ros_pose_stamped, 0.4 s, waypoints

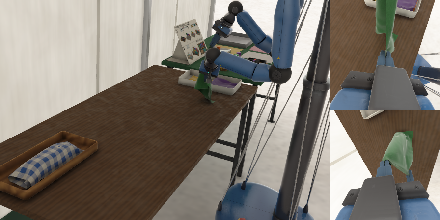R 444 -121 1133, 43 1 -90, -90 11 -42, 2. L 408 38 987, 25 -62 -74, -97 -19 -16, 5. Base. Camera -117 1932 1632, 34 -85 -40, -92 -39 7
right_pose: {position: {x: 0.4441, y: -0.1211, z: 1.1332}, orientation: {x: -0.650, y: 0.727, z: -0.141, w: 0.169}}
right_gripper: {position: 0.0017}
left_pose: {position: {x: 0.4082, y: 0.0378, z: 0.9874}, orientation: {x: 0.703, y: -0.614, z: 0.321, w: 0.164}}
left_gripper: {position: 0.0048}
base: {forward: 0.0000, left: 0.0000, turn_left: 0.000}

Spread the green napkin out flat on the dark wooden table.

right_pose: {position: {x: 0.4324, y: -0.1392, z: 1.1283}, orientation: {x: -0.539, y: 0.812, z: -0.120, w: 0.187}}
right_gripper: {position: 0.0000}
left_pose: {position: {x: 0.4020, y: 0.0468, z: 1.0161}, orientation: {x: 0.710, y: -0.638, z: 0.284, w: 0.090}}
left_gripper: {position: 0.0003}
